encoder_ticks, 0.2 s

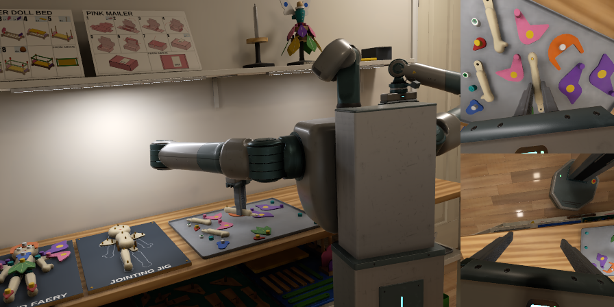R joints 127 72 -95 120 -64 110 -127, 419 -406 1110, 0 0 -100, 0 100 0, 128. L joints 89 43 -97 108 87 -83 -70, 576 217 832, 0 0 -100, 70 -71 0, 21. Torso joints 631. Base. Camera -920 519 1356, 97 -18 -18, -19 -98 -8
3492,2864,971,3418,1324,3297,602,128,3057,2538,948,3282,3033,1103,1254,21,631,0,0,2048

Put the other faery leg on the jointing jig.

3495,2862,972,3417,1326,3299,604,128,3093,2601,965,3331,3067,1070,1395,20,629,0,0,2048
